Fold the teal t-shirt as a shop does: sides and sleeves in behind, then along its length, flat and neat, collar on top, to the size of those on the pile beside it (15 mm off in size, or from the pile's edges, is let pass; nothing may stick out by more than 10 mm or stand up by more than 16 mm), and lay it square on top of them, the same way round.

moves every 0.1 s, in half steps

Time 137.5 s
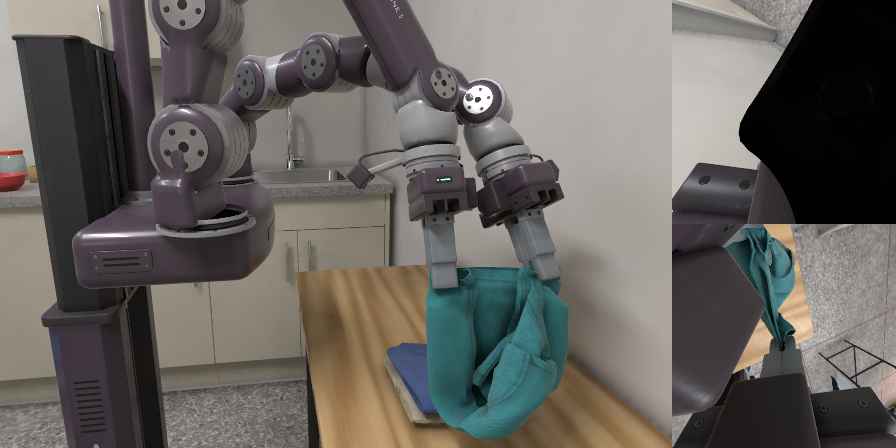C514 R531551382506594467502467406005e486441406 L564551386523585453465553577005e498482456

R502528469 L502528469
R502526480 L502528480
R501520488 L501520488
L498508496
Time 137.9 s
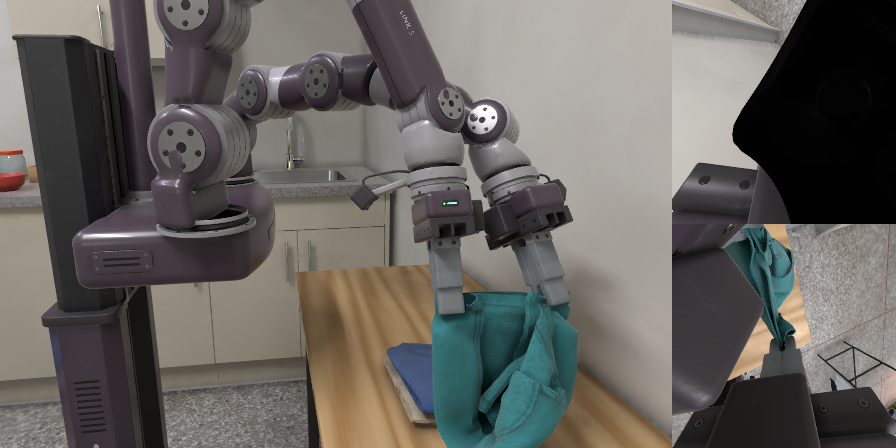C514 R532557377506594467502466406005e491444404 L564557382523585452465553577005e500489453

hold
hold
L498498502
hold
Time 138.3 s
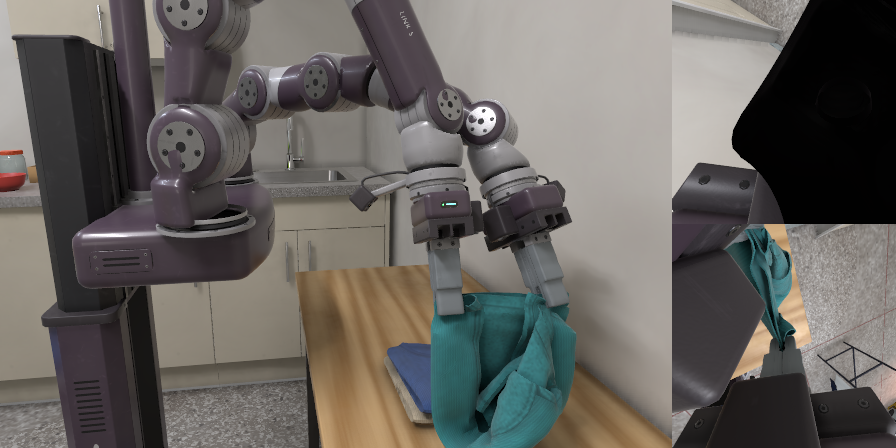C514 R532557377506594466502466406005e491445403 L564557382523585452465553577005e499489453

hold
hold
hold
hold
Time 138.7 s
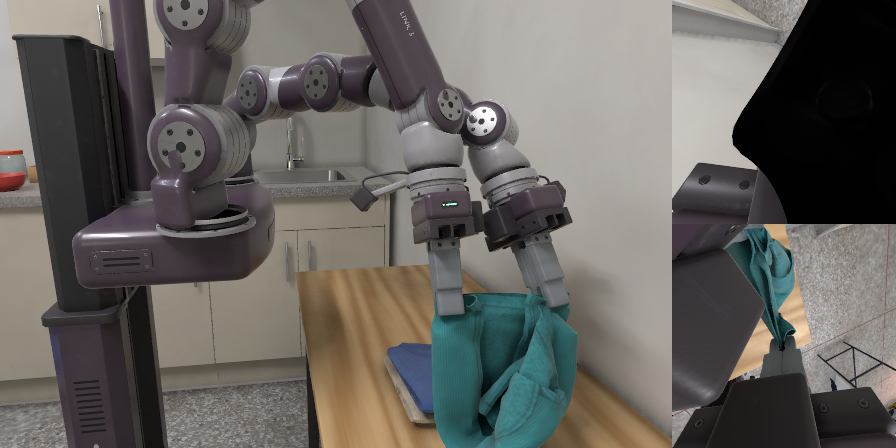C514 R532557377506594466502466406005e491445403 L564557382523585452465553577005e500489453

hold
hold
hold
hold
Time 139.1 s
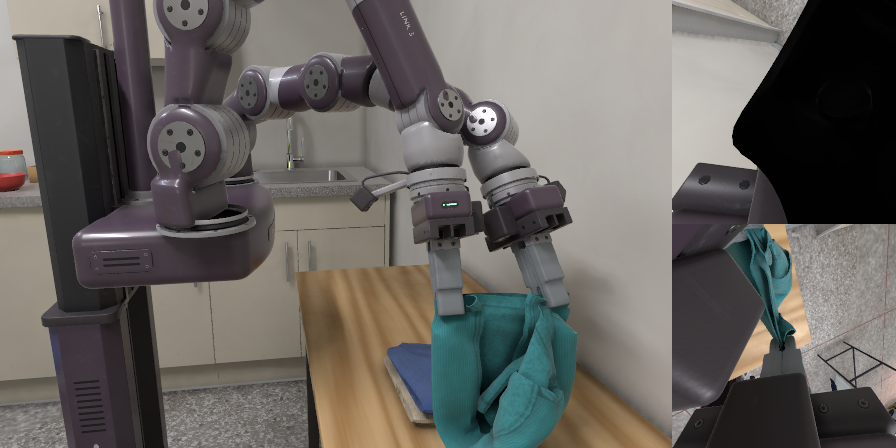C514 R532557377506594466502466406005e491445403 L564557382523585452465553577005e500489453

hold
hold
hold
R497502504 L497500506
R497506510 L497506510
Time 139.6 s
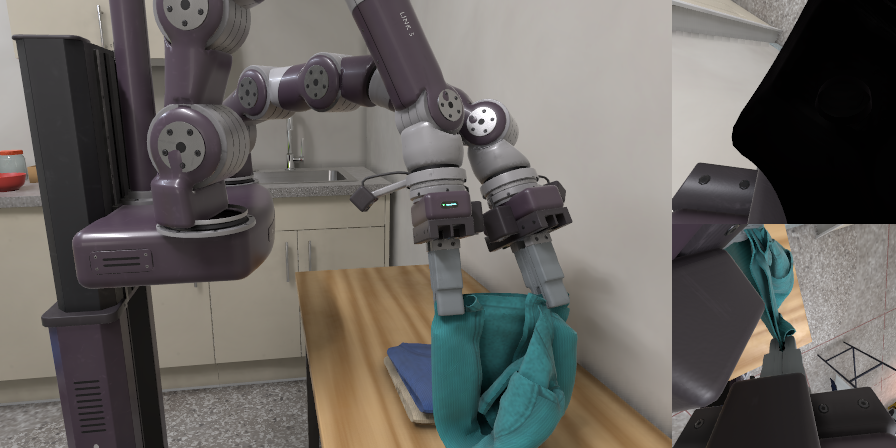C514 R532557377506594466502466406005e491445404 L564557382523585452465553577005e500489453

R496512519 L496510519
R497514525 L495514525
R495514529 L493514529
R494512533 L494514533
